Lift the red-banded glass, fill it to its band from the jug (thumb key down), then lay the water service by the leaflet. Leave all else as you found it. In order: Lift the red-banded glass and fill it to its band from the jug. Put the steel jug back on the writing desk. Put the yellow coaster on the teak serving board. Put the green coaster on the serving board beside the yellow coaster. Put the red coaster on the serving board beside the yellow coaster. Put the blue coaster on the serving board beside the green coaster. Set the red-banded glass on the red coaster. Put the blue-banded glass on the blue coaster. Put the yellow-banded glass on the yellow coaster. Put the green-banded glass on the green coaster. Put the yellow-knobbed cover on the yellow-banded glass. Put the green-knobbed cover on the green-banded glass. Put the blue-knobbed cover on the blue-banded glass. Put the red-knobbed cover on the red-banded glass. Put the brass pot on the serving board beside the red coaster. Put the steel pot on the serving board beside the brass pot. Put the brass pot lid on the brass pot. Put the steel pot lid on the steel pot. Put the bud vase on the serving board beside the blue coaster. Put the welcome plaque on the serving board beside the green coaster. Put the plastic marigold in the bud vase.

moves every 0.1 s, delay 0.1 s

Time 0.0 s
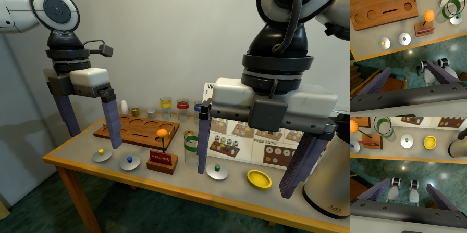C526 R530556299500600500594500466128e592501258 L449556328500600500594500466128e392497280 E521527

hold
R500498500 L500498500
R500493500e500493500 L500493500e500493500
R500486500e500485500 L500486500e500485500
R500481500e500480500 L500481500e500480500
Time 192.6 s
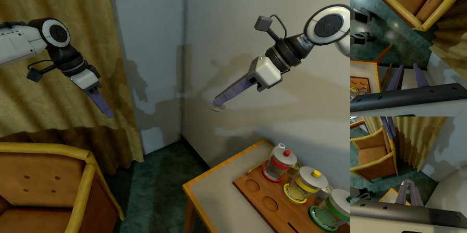C537 R532561351445579528545500589012e626531282 L439579358517597517427500569034e408522277 E486538

L501500501 B500500428
B500500425
B500500423
B500500421
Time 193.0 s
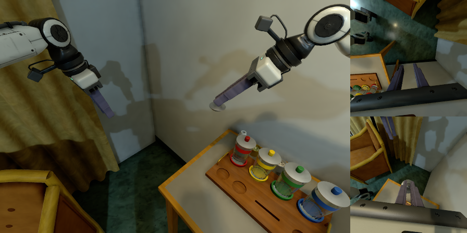C537 R533561351445579528545500589012e626531282 L439579358517597517427500569034e409522278 E486538

B500500419
B500500418
B500500417
B500500417
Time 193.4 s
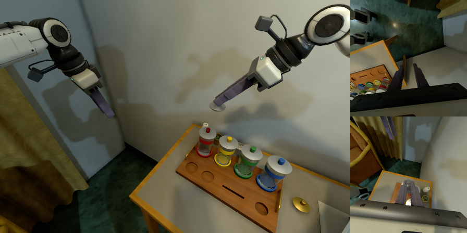C537 R533561351445579528545500589012e627531282 L439579358517597517427500569034e409522278 E486538

B500500417
B500500417
B500500418
B500500420
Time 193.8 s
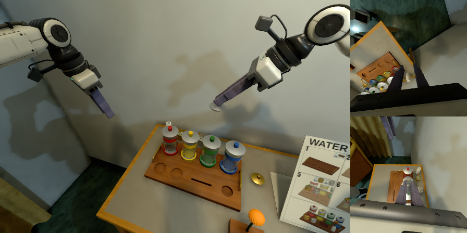C537 R533561351445579528545500589012e626531282 L439579358517597517427500569034e409522278 E486538

B500500422
B500500424
B500500427
B500500430
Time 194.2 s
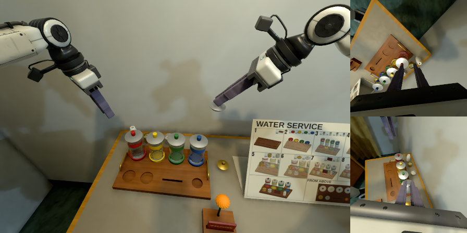C537 R533561351445579528545500589012e624531285 L439579358517597517427500569034e407522275 E486538

B500500433
B500500437
B500500442
L499500499 B500500446
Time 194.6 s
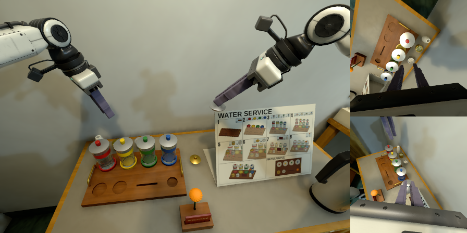C537 R533561351445579528545500589012e626531283 L439579358517597517427500569034e408522277 E486538

B500500451
B500500456
B500500462
R499500500 B500500467
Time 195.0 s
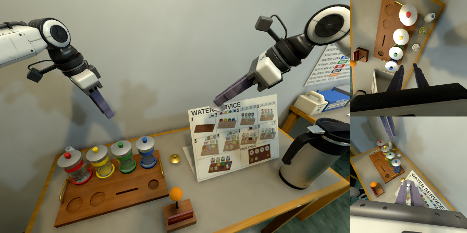C537 R533561351445579528545500589012e624531286 L439579358516597517427500569034e406522275 E486538

L499500500 B500500473
B500500479
B500500485
R499500500 L499500500 B500500491
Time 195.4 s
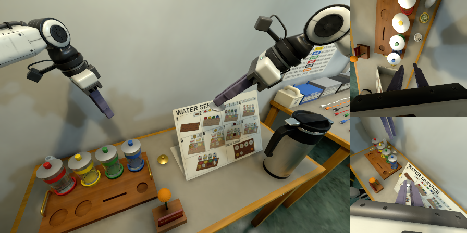C537 R532561351445579528545500589012e624531285 L439579358516597517427500569034e406522275 E486538

hold
hold
hold
hold
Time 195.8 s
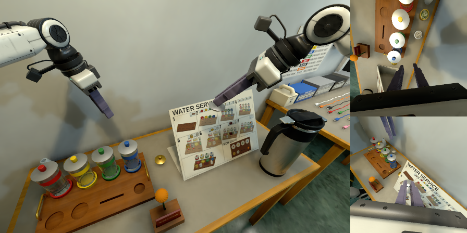C537 R532561351445579528545500589012e624531286 L439579358517597517427500569034e406522274 E486538

hold
E506510
E522535
E539563
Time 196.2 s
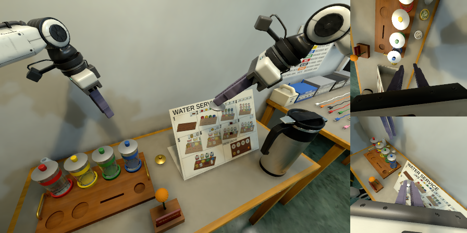C540 R536560350446579529548500588012e626530283 L442578360517597517429500571034e407521278 E488540

E550580
E547575
E532550
hold
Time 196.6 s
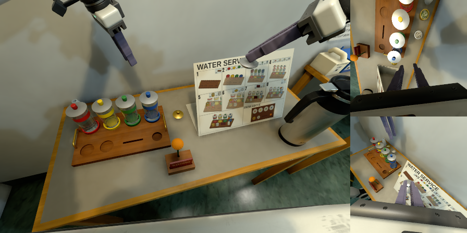C557 R558555346452579539564500577012e633524262 L468573373520597513444500583034e418516299 E499558

hold
hold
hold
hold
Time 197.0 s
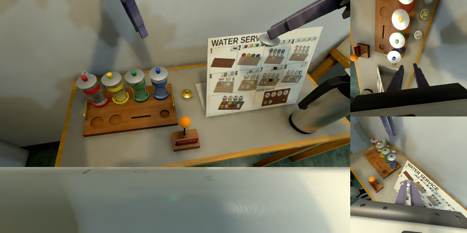C559 R560554345453579540565500576012e634524260 L471572374520597513446500584034e420515301 E500560

hold
L493500500500505501500
L486500500500510503500
L481502501501514504500
